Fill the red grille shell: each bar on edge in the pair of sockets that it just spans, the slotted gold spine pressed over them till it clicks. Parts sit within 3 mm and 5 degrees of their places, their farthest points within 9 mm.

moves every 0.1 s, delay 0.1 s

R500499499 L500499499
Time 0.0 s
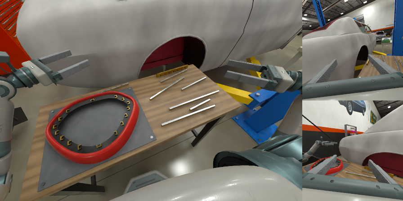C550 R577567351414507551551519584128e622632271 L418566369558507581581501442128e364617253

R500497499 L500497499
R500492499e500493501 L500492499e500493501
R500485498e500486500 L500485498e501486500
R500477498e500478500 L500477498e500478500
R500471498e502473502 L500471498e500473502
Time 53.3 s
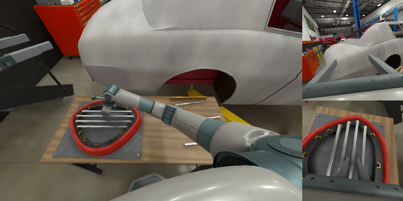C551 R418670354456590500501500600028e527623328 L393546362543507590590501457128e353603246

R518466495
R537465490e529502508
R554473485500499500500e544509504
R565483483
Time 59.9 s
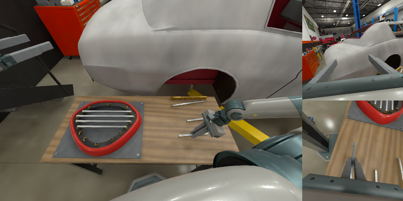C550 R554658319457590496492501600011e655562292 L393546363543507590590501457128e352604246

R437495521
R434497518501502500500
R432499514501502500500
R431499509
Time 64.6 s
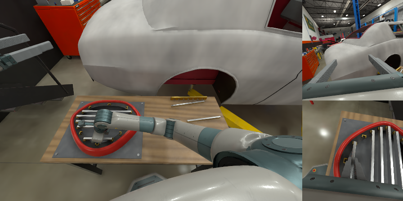C550 R418669314456590500501500600011e528634315 L393546363543507590590501457128e353603246

hold
hold
hold
R501500499500500500517
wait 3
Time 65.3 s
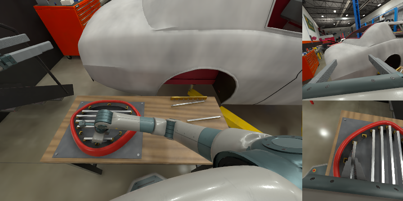C550 R418670314456590500501500600011e529635315 L393546363543507590590501457128e353603246

hold
hold
hold
hold
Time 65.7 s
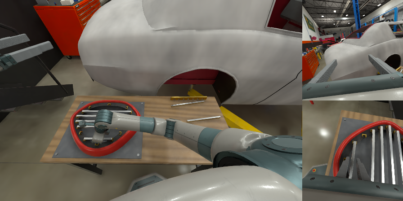C550 R418670314456590500501500600028e529635314 L393546363543507590590501457128e353603246

R501497499
R503485500
R508472502
R522465510e511493514
R539468518500499501500e527494517
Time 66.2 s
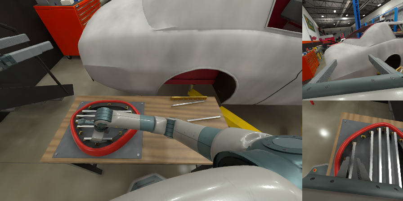C550 R419665315456590500501500600028e529634316 L393546363543507590590501457128e353603246

R553477526
R559486528500498501500
R561493529
R561496529500498500500
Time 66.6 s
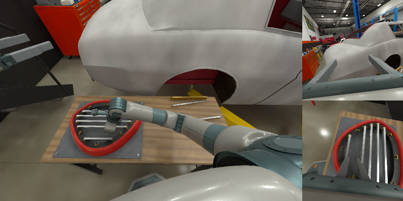C550 R438657325455589500499500600028e546632323 L393546363543507590590501457128e353604246

R562498529500498500500
R562499529500497501500e562492506
R562499529
R562499529500497501500
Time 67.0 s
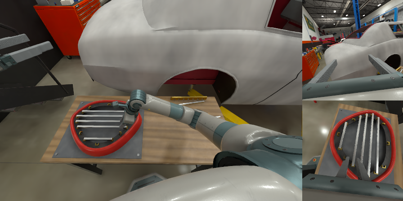C550 R456657333454589499497500600028e562630325 L393546362543507590590501457128e353603246

R562499529
R562499529500498501500
R562499529500498501500
R562499529500498501516
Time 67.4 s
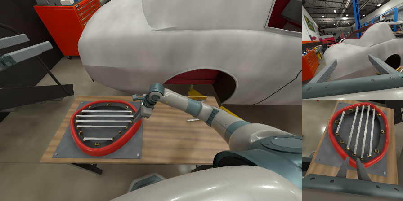C551 R476657344453588498494500600028e583625325 L393546362543507590590501457128e353603246

R562499529500498501500
R562499529500498501500
R561499529500497501500e546477489
R561499529e542477489
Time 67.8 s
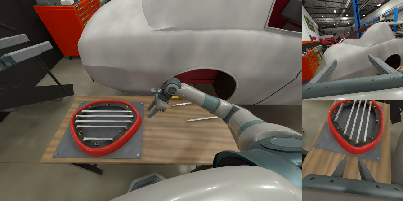C551 R497657354452588496492500600044e603617323 L393546362543507590590501457128e352603246

R561499529500498501500e538477489
R562499529500498500500
R562499530500498501500
R561499529500498501500
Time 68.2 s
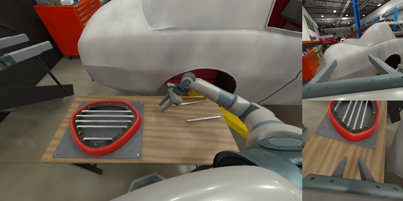C551 R520656365451587495489500599044e620607318 L393546363543507590590501457128e352603246

R561499529500498501500
R561499529500498500500
R561499529500498500500
R561500529500498500500
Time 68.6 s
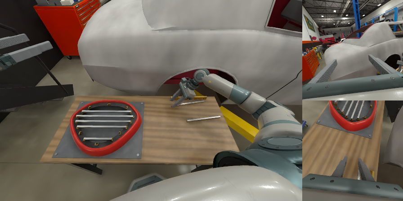C551 R541656376451587493486500599044e629599315 L393546363543507590590501457128e352603246

R561502528500498501500
R560506528500498501500
R558514527500498500500
R553522525
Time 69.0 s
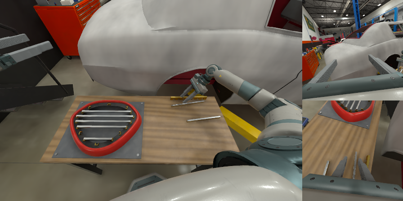C551 R559658384449586492484500599044e631596314 L393546363543507590590501457128e352603246

R540531518500499500500
R525534511
R512526504
R504514501501500499500
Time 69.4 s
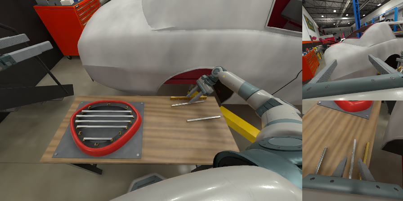C551 R571668391449585490483501598044e629597315 L393546363543507590590501457128e352603246

hold
hold
hold
hold
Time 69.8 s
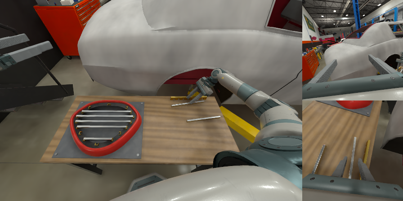C551 R572670391450586491483500598044e628599316 L393546362543507590590501457128e352603246

hold
hold
R498498499
hold
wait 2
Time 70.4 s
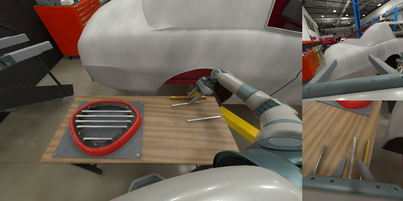C551 R572670391450586491483500599044e628599316 L393546363543507590590501457128e352603246

hold
R500508498
R500517498
R500524498
R500523499
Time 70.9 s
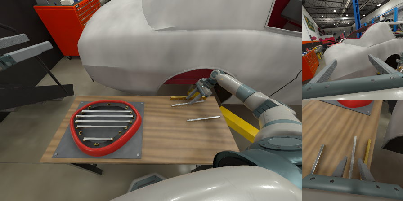C551 R572675391450586491483500598044e627601316 L393546363543507590590501457128e352603246

R500519499
R500514499
hold
hold
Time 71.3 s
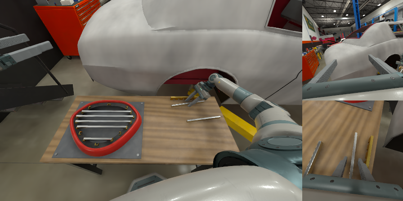C551 R572680391449586491483500598044e625603316 L393546363543507590590501457128e352603246

R500500499
R500499499500500500460
R500499499500500500460
R500499499500500500460
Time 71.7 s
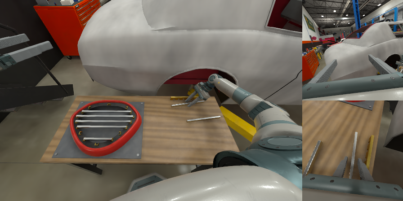C551 R572681391450586491483500598025e625603316 L393546363543507590590501457128e352603246

hold
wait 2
R500486499
R499472499
R494454499
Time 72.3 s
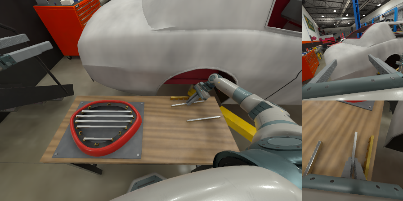C551 R572679391450586491483500599012e625603316 L393546363543507590590501457128e352603245

R486445497e509484502
R471447495
R456456493500501500500
R444469493500502500500
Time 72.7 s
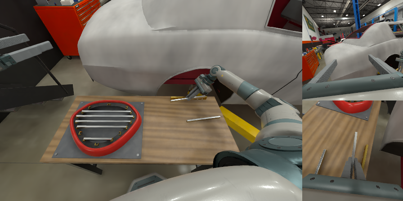C551 R566663390450586492483500599012e629597316 L393546362543507590590501457128e352603246

R437480493
R434489492500502501500
R432494491500502501500
R432497491500503501500
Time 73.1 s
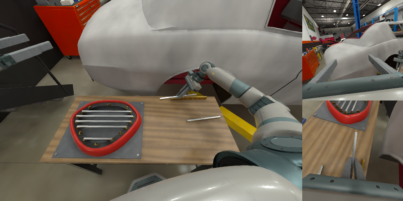C551 R542656388450586493486500599012e622600321 L393546363543507590590501457128e352603245

R432498491500503501500
R432498492
R432498492500502501500
R432498492500502500500
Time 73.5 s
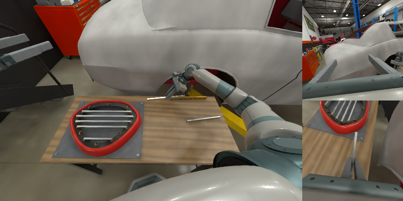C551 R519656385449586494489500599012e611606327 L393546362542507590590501457128e352603246

R433498491500503500500e454518516
R433498491501503500500
R433498491501503501500
R433498492
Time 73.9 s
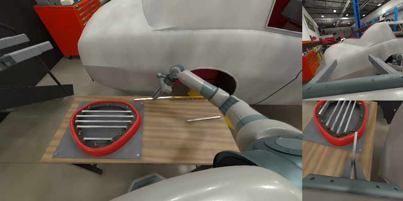C551 R496656383450586496492500600012e596612332 L393546362543507590590501457128e352604245

R433498492500502501500
R434499492500502500500
R433498492500503500500
R434498491500503500500
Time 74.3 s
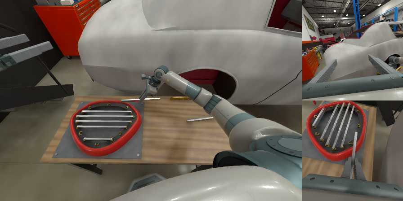C551 R474657380449586497494500600012e578615336 L393546362542507590590501457128e353604245

R433498491500503501500e441506507
R434498492501503501500e440504504
R434498492e439502503
R434498492501502500500
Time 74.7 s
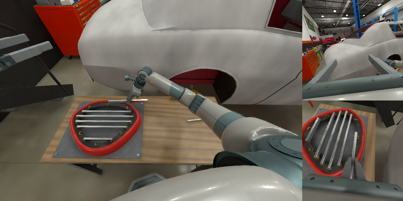C551 R454656378449586498497500600012e563616338 L393546362542507590590501457128e353604245

R434499492500502500500
R434501492500503501500
R437504492
R448510493
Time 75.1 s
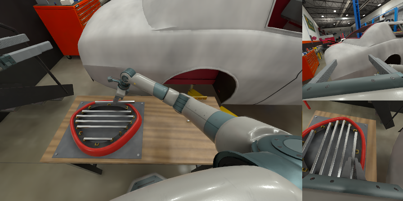C551 R428657375449586499500501600012e538614338 L393546362542507590590501457128e353603245

R462515494
R479512497
hold
hold
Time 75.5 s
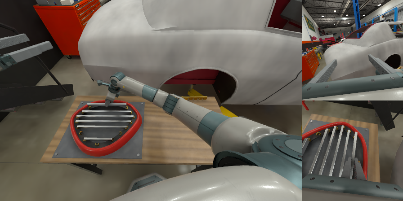C551 R418662374449586500501500600012e529613336 L393546362543507590590501457128e353603246

hold
hold
R501499499
R501501499
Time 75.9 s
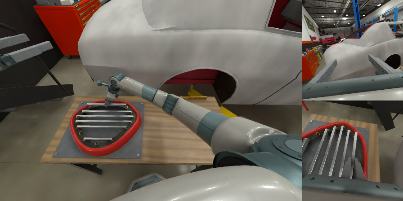C551 R418662374449586500501500600012e529613336 L393546362543507590590501457128e353603245

R502505499
R503508499501500500500
R503510499
R503510499
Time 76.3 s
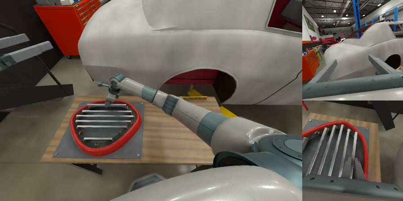C551 R418664374449586501501500600012e529614336 L393546362543507590590501457128e353603245

R502509499
R501507499
R501506499
R502505499
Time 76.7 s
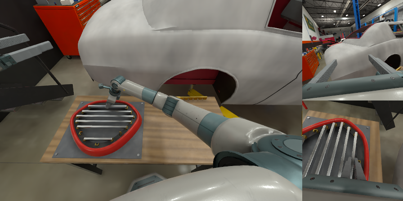C551 R418668374449586501501499600012e529615335 L393546362543507590590501457128e353603245

R502505499
R501504499
hold
hold
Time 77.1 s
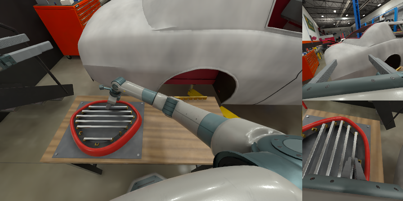C551 R418669374449586501501500600012e529615334 L393546362543507590590501457128e353603245

hold
hold
R501500500500500500516
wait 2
R502499499
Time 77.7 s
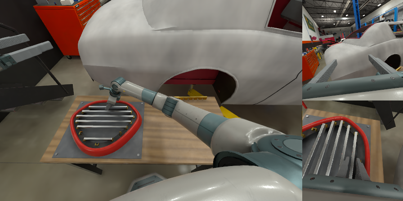C551 R418670374449586501501500600028e528615334 L393546362543507590590501457128e353603246

R502496499
R505484499e501498501
R510471498
R526465497
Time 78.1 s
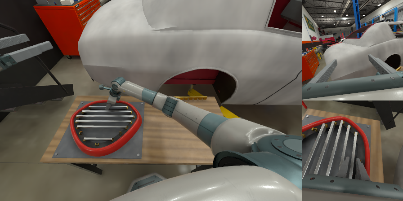C551 R419667374449586501501499600028e530615335 L393546362543507590590501457128e353603245

R543468495
R559477493500499500500
R567486492
R570493491499498500500
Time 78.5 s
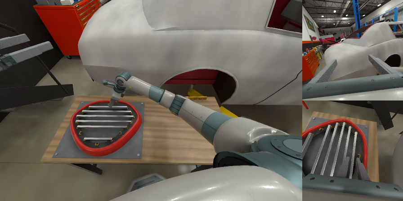C551 R430658373449586501501499600028e541616337 L393546362543507590590501457128e353604245

R570497491499498499500e561508495
R570499491499497499500
R570500491
R571500492499498499500
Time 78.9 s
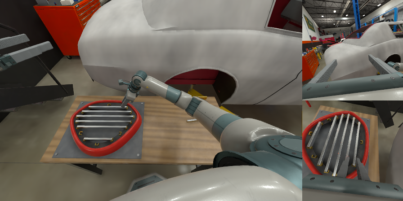C551 R453656371449586500499499600028e562619336 L393546362543507590590501457128e353604245

R571500492499498499500
R571500492499498499500
R570500491499498499500
R570499491500498499500
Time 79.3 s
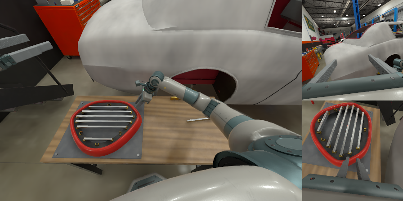C551 R476657368450587499497499600028e584618332 L393546362543507590590501457128e353604245

R569499491500497499516
R569499492e556485477
R569500492499498499500
R569500492499498498500
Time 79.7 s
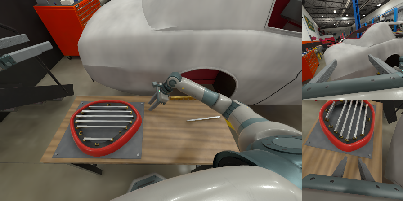C551 R499657366451587498494499600044e605613325 L393546362543507590590501457128e352604245

R570499492
R569499491500498499500
R569499492500498499500
R569499492500498499500
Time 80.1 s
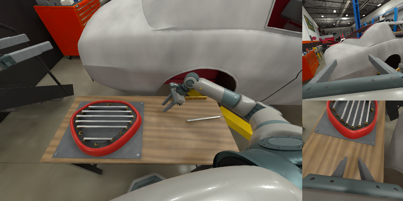C551 R523657363452588496492500600044e624605316 L393546362543507590590501457128e352604246

R569499492500498499500
R569499492500498499500
R569499491500498499500
R569499492500498499500
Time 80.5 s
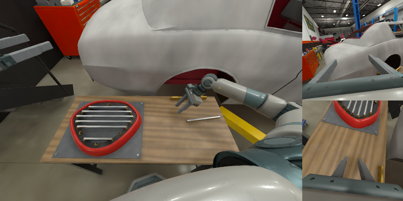C550 R549657361453588496490500599044e643587303 L393546363543507590590501457128e352604246

R569500492500498499500
R568502492500498499500
R568506492500498499500
R565514492
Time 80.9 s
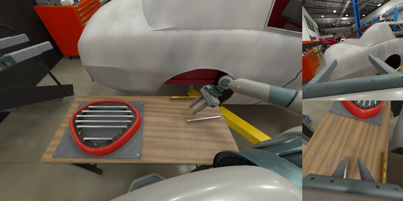C550 R572657358454589495487500599044e652570296 L392546363543507590590501457128e352604246

R560522492500499499500
R545530494500499499500
R530533496
R515526497
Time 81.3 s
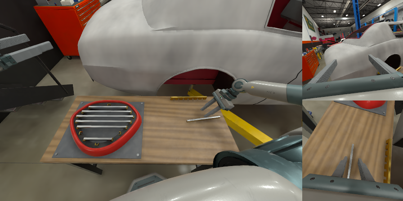C550 R590664357455589494486500599044e654563294 L392546363543507590590501457128e352604246

hold
hold
hold
hold
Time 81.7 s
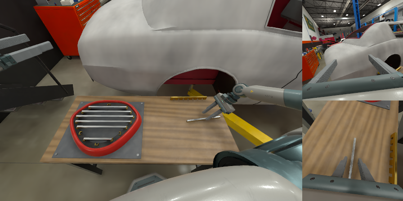C550 R593671356455589494486500599044e653567293 L392546363543507590590501457128e352604246

hold
R500508499500500499500
R500516499
R499523499
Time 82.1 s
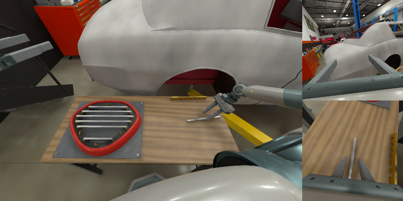C550 R593672356455589494486500599044e653569293 L392546363543507590590501457128e352604246

R499523499
R500519499
R500514499
R500507499
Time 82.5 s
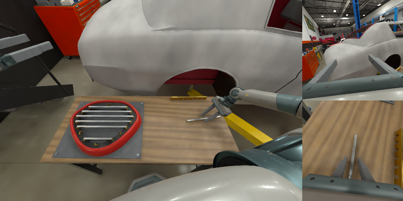C550 R593679356456589493486500599044e651575293 L392546363543507590590501457128e352604246

hold
R500500499
R500499499500500500460
R500499499500500500460
R500499499500500500460
hold
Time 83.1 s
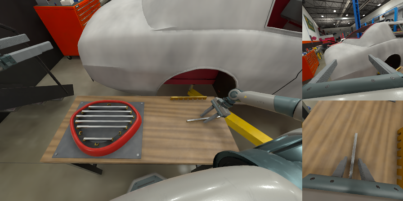C550 R593681356456589493486500599044e651576293 L392546363543507590590501457128e352604246

hold
hold
R500499499500500500473
hold
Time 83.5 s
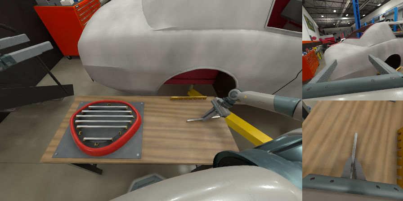C550 R593681356456589493486500599011e651576293 L392546363543507590590501457128e352604246

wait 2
R500485499
R498469499
R492451498
R482443495
